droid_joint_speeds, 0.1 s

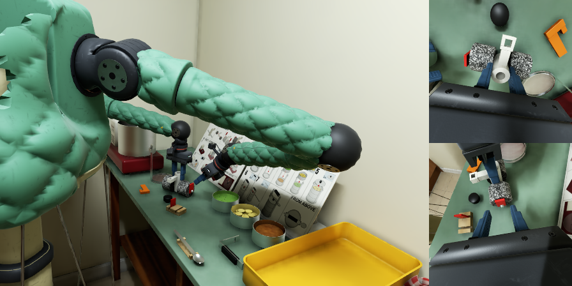R joints 13 77 -44 123 -87 37 -48, 541 -323 938, 21 66 -72, 95 -30 0, 42. L joints 72 9 -100 101 -111 81 -103, 577 -210 922, 0 0 -100, 32 95 0, 34. Torso joints 850. Base. Camera -617 -657 1442, 93 23 -27, 26 -96 7

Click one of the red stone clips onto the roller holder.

[0.00, 0.01, 0.00, 0.01, 0.00, -0.01, 0.00, 0.62, 0.00, 0.00, 0.00, 0.00, 0.00, 0.00, 0.00, 0.78, 0.002, 0.000, 0.000, 0.00]
